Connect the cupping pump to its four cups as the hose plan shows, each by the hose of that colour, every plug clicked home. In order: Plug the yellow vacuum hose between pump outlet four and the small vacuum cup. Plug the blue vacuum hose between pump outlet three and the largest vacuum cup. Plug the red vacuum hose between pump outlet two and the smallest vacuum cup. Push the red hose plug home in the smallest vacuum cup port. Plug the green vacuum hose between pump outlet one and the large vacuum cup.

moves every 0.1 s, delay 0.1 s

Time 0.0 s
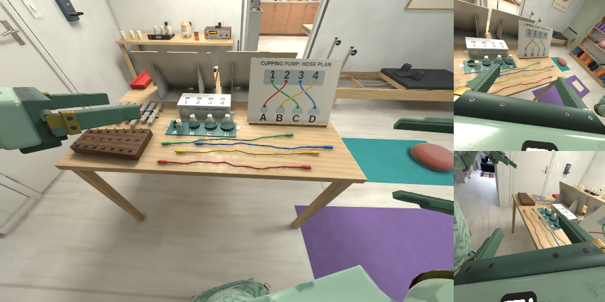C548 R571548286411520542531460586110e611602235 L458538306560533573580485441110e372557233

hold
B501500499
B504500497
R500500500 L500500500 B507501495
B511501492
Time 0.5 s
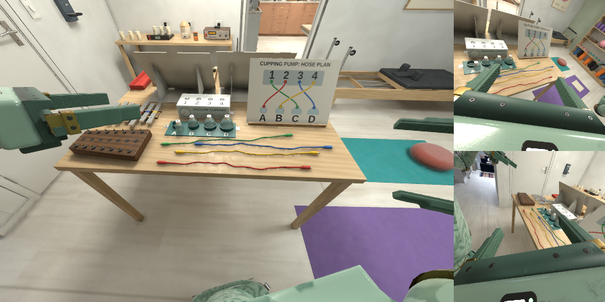C548 R571548286411520542532460586110e610602235 L458538306560533573580485441110e372557233

B515501490
B518501488
B521501485
B524501483
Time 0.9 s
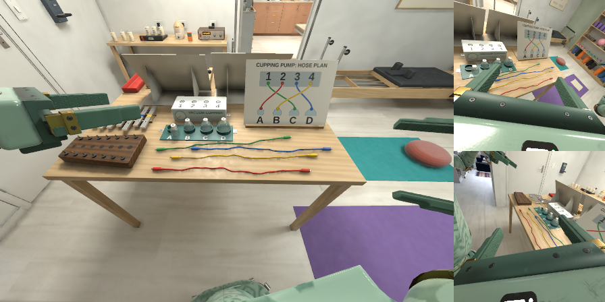C548 R571548286411520542532460586110e611602235 L458538306560533573580485441110e372557233

B526501482
B528502480
B530502479
B531501478
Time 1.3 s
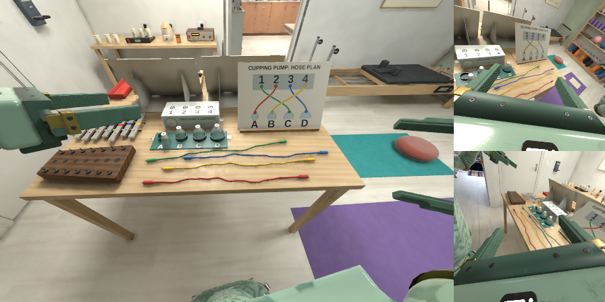C548 R571548286411520542532460586110e611602235 L458538306560533573580485441110e372557233

B531501478
B531502478
B531502478
B531501478
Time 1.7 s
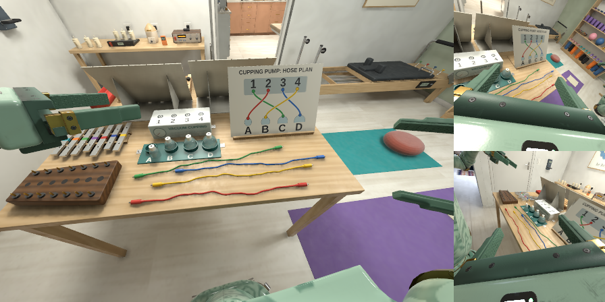C548 R571548286411520542532460586110e611602235 L458538306560533573580485441110e372557233

B530501479
B528502480
B526502482
B523501484
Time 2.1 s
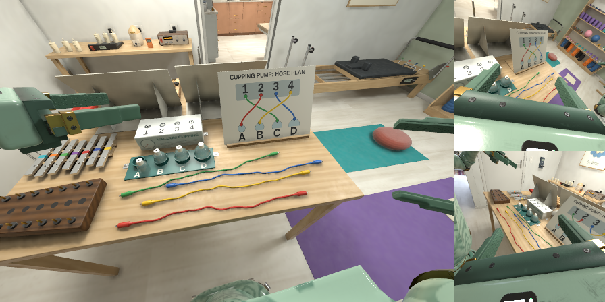C548 R571548286411520542532460586110e611602235 L458538306560533573580485441110e372557233

B520501486
B518501487
B514501490
B511501493
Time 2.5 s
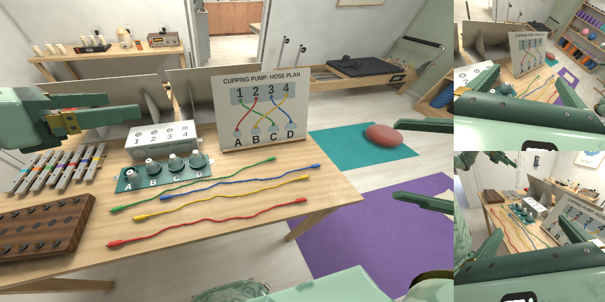C548 R571548286411520542532461586110e611602234 L458538306560533573580485441110e372557233

B507500495
hold
hold
hold
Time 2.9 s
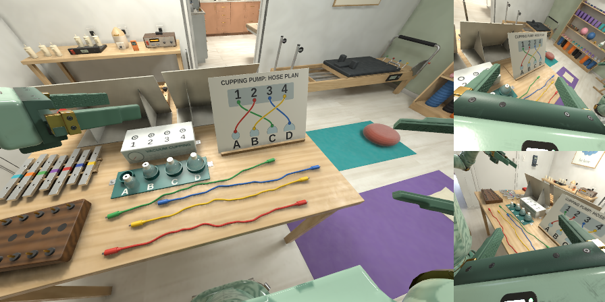C548 R571548286411520542532460586110e611602235 L458538306560533573580485441110e372557233

hold
hold
hold
R496500506498498499460 L493504506500496497460
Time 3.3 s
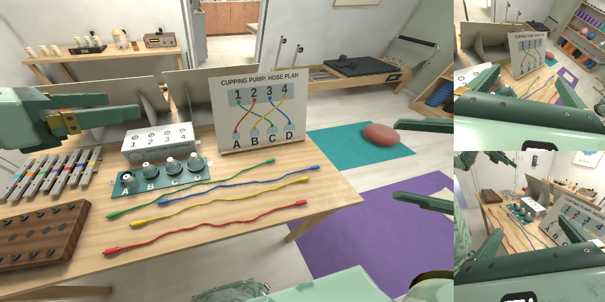C548 R571548286411520542532460586110e611602235 L458538306560533573580485441110e372557233

R491502514496496498460 L484509514500493493460
R487503520495494497460 L477515520501490491460
R483504522493493497462 L472521522502488491460
R480506523493493495500 L469528519503488491462
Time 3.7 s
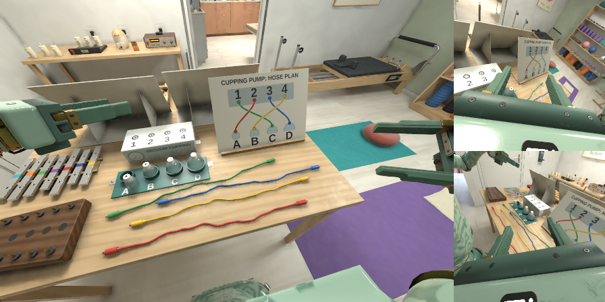C548 R565549295409527532522467592038e617597242 L449545314553525581585475453041e372563225

R477508522493493494500 L469534514503490492500
R475509520493494493500 L473539506504495494500
R473508519493494492500 L479543498505500496500
R472508517494494491500 L488541490506505498500
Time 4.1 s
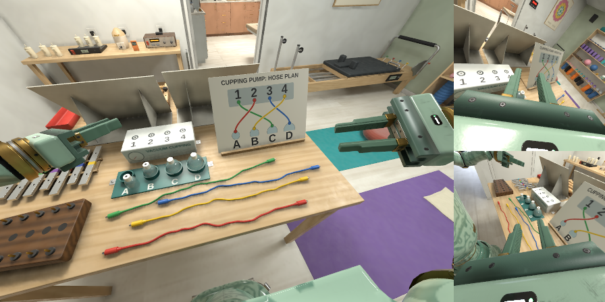C548 R554553304410540518509476597032e624587253 L437562317548515586585470458032e372567210

R473508514495495490500e511470531 L495535485506509498500
R477507510496497491500 L496528486505510499500
R481505507496498492500 L493524488505508501500
R483505505496498492500 L492523488504508502500
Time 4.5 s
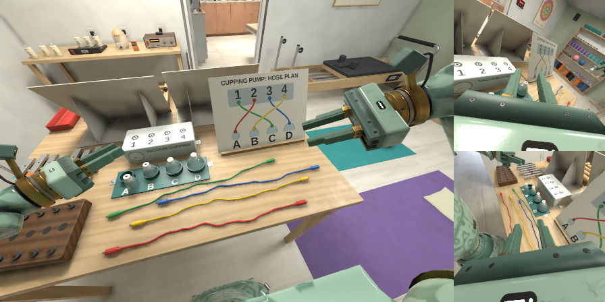C548 R543556309416553509499483598032e628574266 L434576311559508580579473445032e369554205

R484505504496500490500 L495526489501510505500
R485506503496501488500 L497528490499512509500
R488507501496502488500 L501527491497512512500
R491508499496503488500 L504524492496512513500
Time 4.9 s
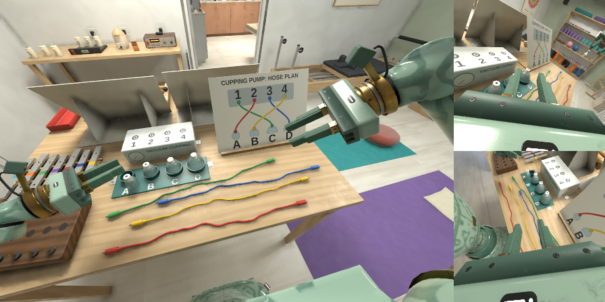C548 R536559311426568505497489599032e629562276 L433588306570516569571482432032e368552207

R493509497496503487500 L505520492496512513500
R494509497497503486500 L506518491496511514500
R494509497498502486500 L506516491495511514500
R494509496498501486500 L506513492494511514500
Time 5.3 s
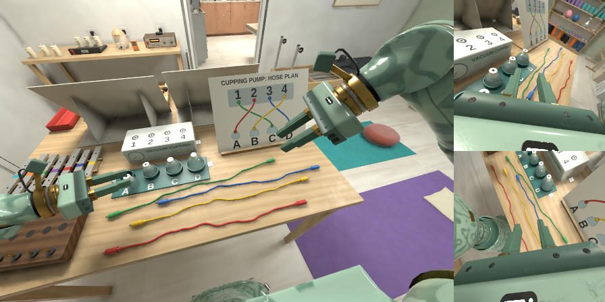C548 R533564310442582504500495600032e622558287 L435596303576535555561490421032e368550211

R495509496499501486500 L505512492494510515500
R497509496500501486500 L504511492494509515500
R498509496500501486500 L503510492493509515500
R498509497500501487500 L502509493492508515500
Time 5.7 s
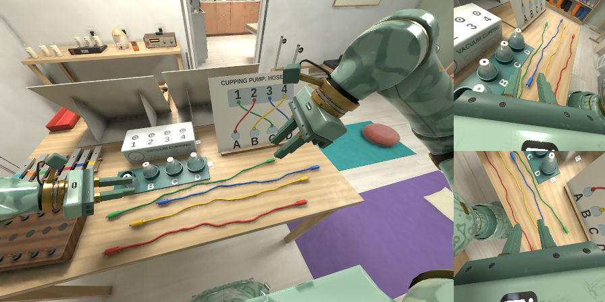C548 R531568308462592504500496600032e614554296 L437601299573556539551494414032e368548216

R499509498501501487500 L500508494493506516500
R501509498502500486500 L499508494493505516500
R503509498502500486500 L498507493493505516500
R504509499502500486500 L498506494493504517500
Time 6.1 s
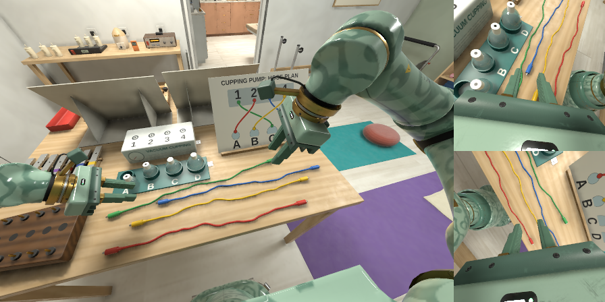C548 R531572307482598506500494600032e608549303 L437605297560576526544496410032e368546222

R505509500502500486500 L498505495492503517500
R507509501502500486500 L497504495492502517500
R509510502502499486500 L498504494493502517500
R510511502502499486500 L499505494493502516500
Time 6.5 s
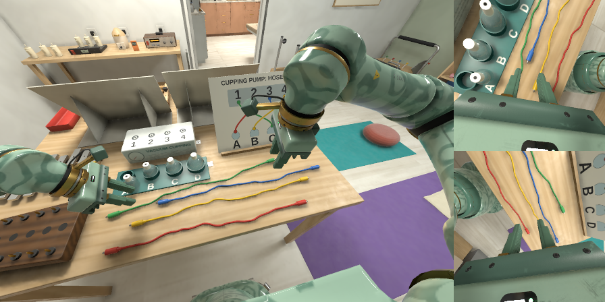C548 R534577308503600509498491600032e602543306 L436607294539591515542497409032e370544231

R512512503501499486500e492483505 L499505493492502517500
R515513505501499486500e495478502 L500505492492502517500
R517514506501499486500e495481502 L502505492492502516500
R519515507500498487500e495486501 L503505492492502516500
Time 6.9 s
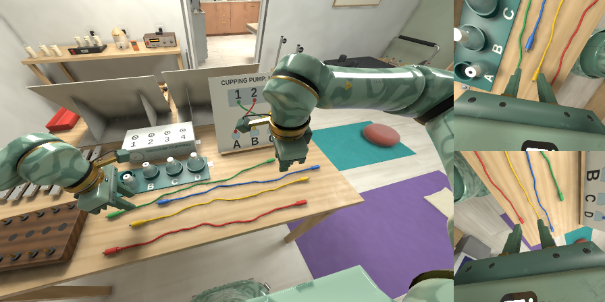C548 R540583310525596511495490599032e599534308 L435609291516599502540496408032e374540243

R522518509500498487500e498488499 L502506492492503516500e518488533
R524519510500498487500e499488499 L503506492492503516500
R526522509499497488500e500492499 L503507491492503517500
R527524510498496489500 L502507492493504517500
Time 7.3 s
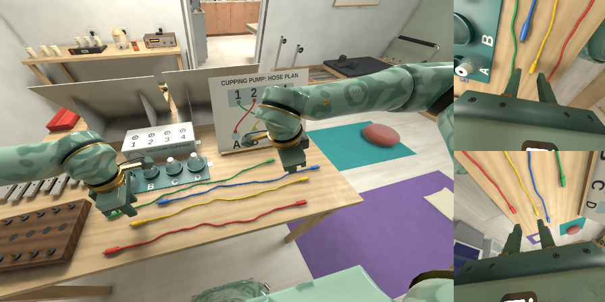C548 R551592315543590511489493599032e599530308 L436613288490599490537494407032e383536258

R527524511499496490500 L502507493494504516500
R527525510499496491500 L501506493494504516500
R527527509499495492500 L500505494495504517500
R526527509500494493500 L500505495496504517500
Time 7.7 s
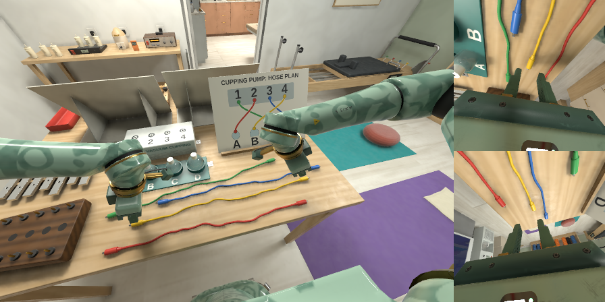C548 R563604320555583512482497598032e601533307 L436615285465592483533495406032e395534270

R524526507500494494500 L499504497497504517500
R522524506500494494500 L498502498498504516500
R518520504500495495500 L498501499499504514500
R514514503500496497500 L498500500500503512500
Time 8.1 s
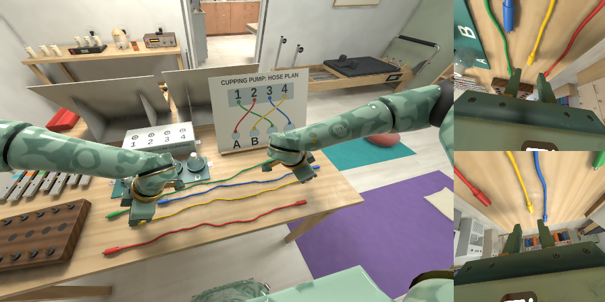C548 R573615323561577517474499596032e602537306 L435617284443580482528498404032e408532279

R508507501 L499500500500502507500
R502502500500499500500
hold
hold
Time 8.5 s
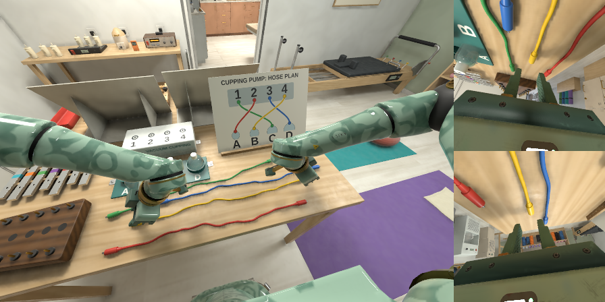C548 R575617324561577518471500596032e603538306 L435617284438576483526500403032e412532281

L500499499
R500499499500500500492 L500499499500500500492
R501504501 L498505498
R502511504500501499500 L496513497500499500500
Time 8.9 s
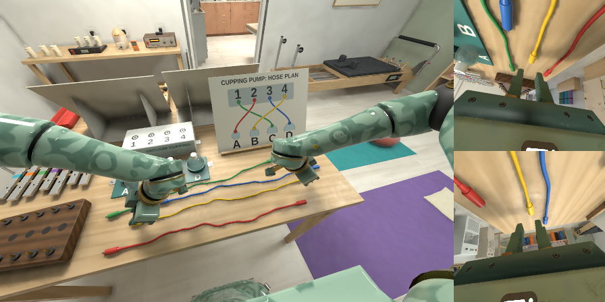C548 R575618324561577518471500596024e603538306 L435618284438576483526500403024e412533281

R503515505500502499500 L495517497
R503516504 L495518497
R502513502 L497515498
R500510500 L499512499
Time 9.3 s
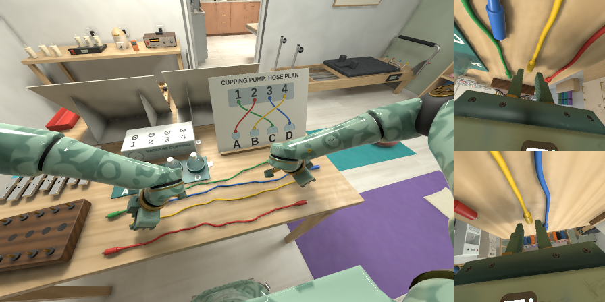C548 R576624326563576517473500596024e601542307 L433625283438576483527500404024e411538281

R500507500 L500508499
R500504500 L500505499
R500502499
L500500500
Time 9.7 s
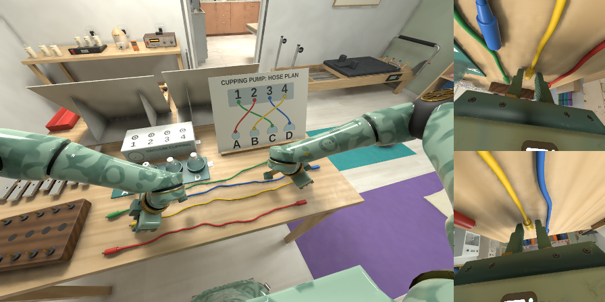C548 R576627326563576517473500596024e601544307 L433628283438576483527500404024e412540281

hold
R500499500500501500476 L500500500500499500476
hold
hold
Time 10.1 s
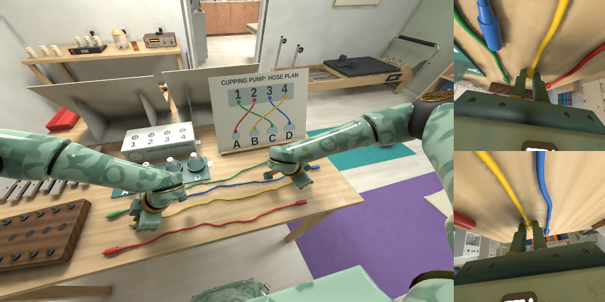C548 R576627326563576517474500597013e601544307 L433628283438576482528500404014e412540281

hold
L500499499
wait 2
R499488500501501503500 L499488500502499498500
R498476501502502506500 L498476500504498495500
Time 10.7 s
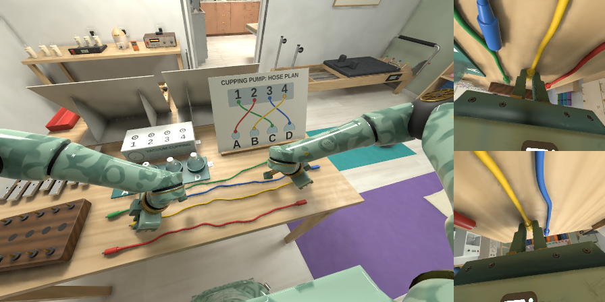C548 R576626326562576517474500597014e602543306 L433627283438577482528500404013e410539281

R495469504502504510500 L496470501506497491500
R491469507502506513500e521490485 L493470503508495489500
R486471511503507514500 L489471505509494488500
R483474513503508515500 L487474506509494488500
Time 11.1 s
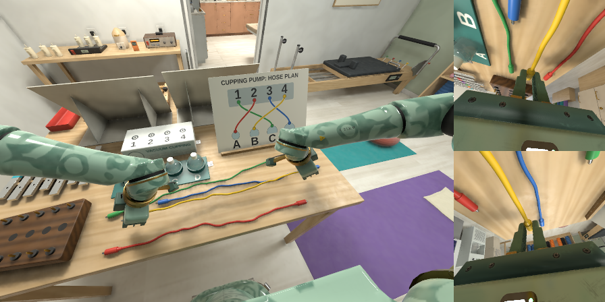C548 R573613328549586515482493598014e610538301 L430615284451586488534506406013e396529270

R479476515503508515500 L485477507509494487500
R476479517503507515500 L484479508510494487500
R472481518503507516500 L484482509510494487500
R469483518503507516500 L484485510510494488500
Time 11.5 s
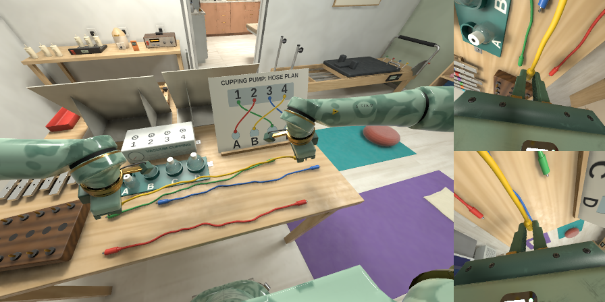C548 R563603335530594515495486599014e612537300 L424605288470595498544512411014e380526252

R466485519504507515500 L485487511510494488500
R464487518504507515500 L486488512510495487500
R462488518503506516500 L487489512509495487500
R460488518503506516500 L488490512509495488500
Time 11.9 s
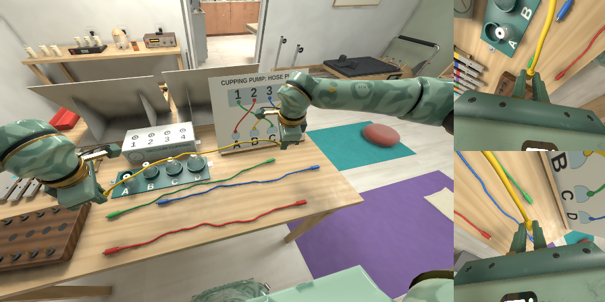C548 R548597343509598517510482598014e607538303 L418599293489599511555515418014e372530236

R459489517504506515500 L490492513510494488500
R458490516504507515500 L492492513510494487500
R457490516503507515500 L494492513509495487500
R455490515503506515500 L496492513509495488500
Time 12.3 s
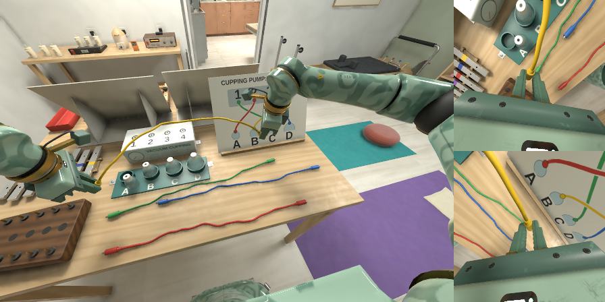C548 R529592351489597521524482595014e600542308 L414596299506597524564515425014e369534225

R455491514504506515500 L499493513509495488500
R455491513504506515500 L500493514510494488500
R454492512504506515500 L502494515510494488500
R454493512504507515500 L505495515510495488500
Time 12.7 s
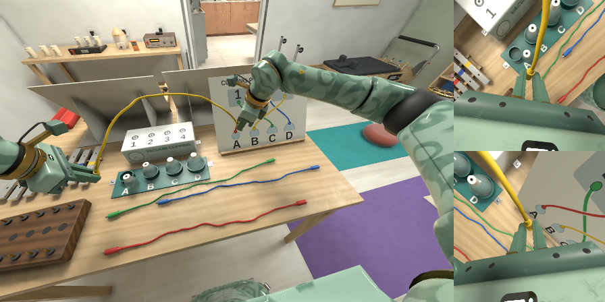C548 R509588357470591527537485592014e590547312 L413593305520590539573512433014e368537220

R454493512503507515500 L507495515509495487500
R454494511504506515500 L508495515509495487500
R454496511504506515500 L510497516510495488500
R455497511504507516500 L512497517510495488500
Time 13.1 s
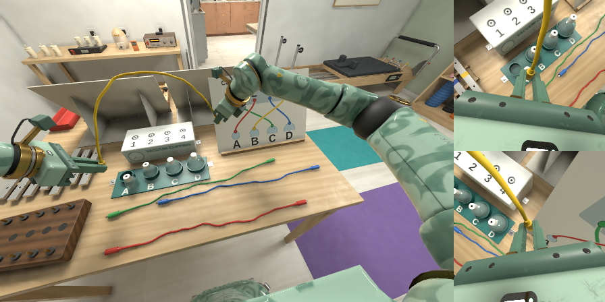C548 R489585363454582535549491587014e579553314 L416591312533578553580507441014e367540218

R454500512504506515500 L515499519509495489500
R453503514504505513500 L517501521507496490500
R455507516503504510500 L519503523505497493500
R458510517502503507500 L519505523503498496500
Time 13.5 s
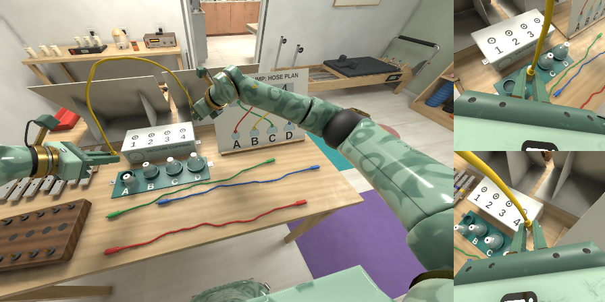C548 R469586369442570542558498582014e563561314 L422592321540566564585500447014e368542224

R465512516 L517507521
R475513513 L513508516
R487512507 L508509509
R497510502 L503508502
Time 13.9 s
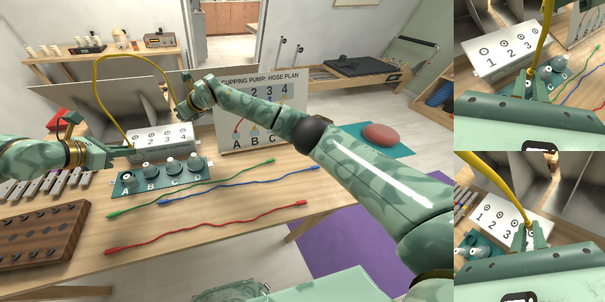C548 R456592375440567544559501581014e550562312 L429595330541564565585499448014e371545233

R500505499 L501505499
R500501499501500500500
R500500499
hold
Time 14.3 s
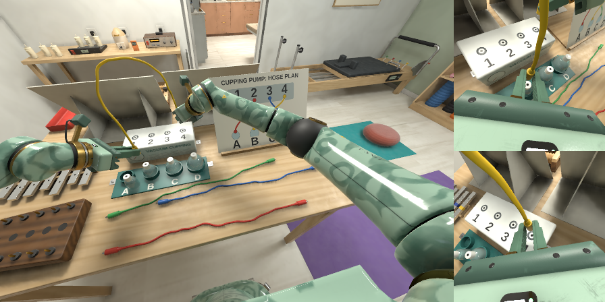C548 R455594376440566545559500580014e550563312 L429597330540564566585500448014e371545233

hold
hold
hold
L501498499
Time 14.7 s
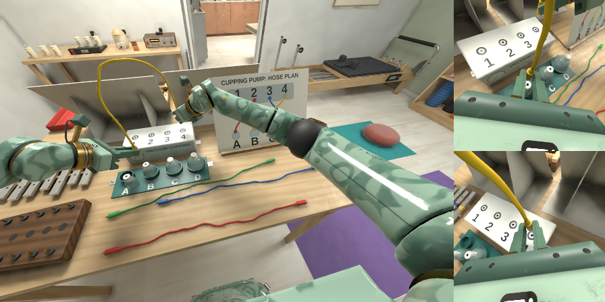C548 R455594375440566545559500580014e550563312 L429597330540564565585500448014e371545233

hold
L500499499
hold
hold
R501507497 L502509498501500500500e500500501
